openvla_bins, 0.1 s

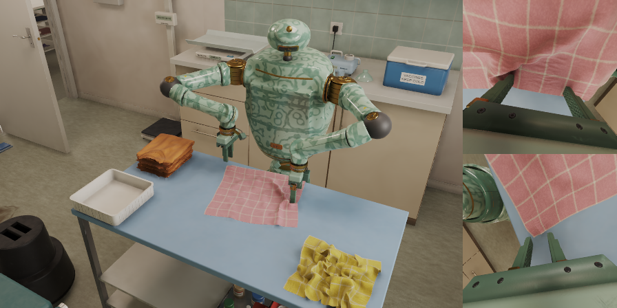R -14 12 1767, 2 85 52, -49 46 -74, 31. L 260 158 1620, 2 85 52, 37 -49 79, 100. Base. Camera 1001, -2 -85 -52

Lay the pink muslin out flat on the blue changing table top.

128 128 128 128 128 128 71 125 130 125 128 130 129 231 128 128 128
